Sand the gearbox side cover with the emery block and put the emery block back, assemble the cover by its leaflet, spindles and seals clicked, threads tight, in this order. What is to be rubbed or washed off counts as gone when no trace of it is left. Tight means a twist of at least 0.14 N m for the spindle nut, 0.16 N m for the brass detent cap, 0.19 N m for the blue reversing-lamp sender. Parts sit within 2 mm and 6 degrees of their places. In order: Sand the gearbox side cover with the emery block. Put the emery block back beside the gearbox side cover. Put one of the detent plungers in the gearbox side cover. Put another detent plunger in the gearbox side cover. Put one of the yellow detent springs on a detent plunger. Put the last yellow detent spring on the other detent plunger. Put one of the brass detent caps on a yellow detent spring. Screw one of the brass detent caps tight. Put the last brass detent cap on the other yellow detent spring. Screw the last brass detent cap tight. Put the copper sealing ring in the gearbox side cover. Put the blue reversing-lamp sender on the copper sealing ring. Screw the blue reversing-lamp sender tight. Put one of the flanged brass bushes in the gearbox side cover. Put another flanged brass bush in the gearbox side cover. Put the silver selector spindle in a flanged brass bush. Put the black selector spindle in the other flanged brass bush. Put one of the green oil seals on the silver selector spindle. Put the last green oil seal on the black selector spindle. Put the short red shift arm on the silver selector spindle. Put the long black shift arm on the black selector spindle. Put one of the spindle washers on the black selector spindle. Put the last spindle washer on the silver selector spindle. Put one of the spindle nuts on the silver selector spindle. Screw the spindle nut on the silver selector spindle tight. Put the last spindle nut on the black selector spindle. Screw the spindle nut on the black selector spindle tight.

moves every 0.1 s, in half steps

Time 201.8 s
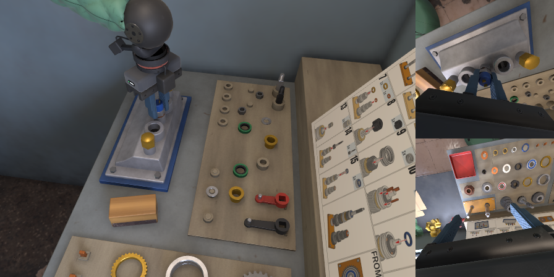C549 R477551199500600500506500600110e429511082 L474627382500600500574500568024e359547428

L495494504500608500500
L495494504500608500500
L495494504500608500500
L497494505500608500500
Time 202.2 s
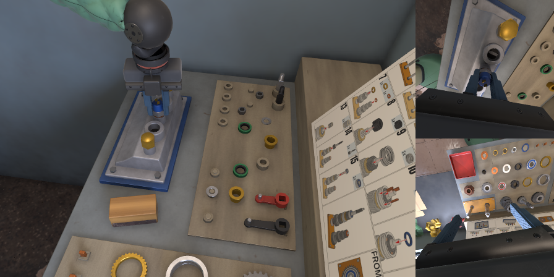C549 R477551199500600500506500600110e429511083 L474627382500600500600500494024e359547428

L497494505500608500500
L497494505500608500500
L498494504502608499500
L498494504502608499500
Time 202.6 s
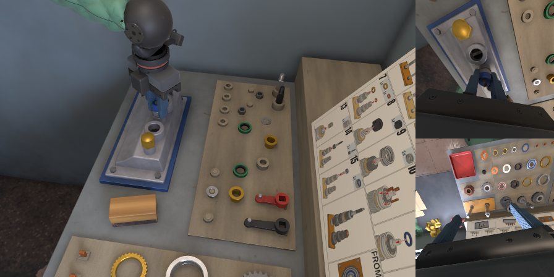C549 R477551199500600500506500600110e429511083 L474627382499600500565500424024e359547428

L498494504502608499500
L498494504502606499500
L498494504500598497500
L500494503499562498500
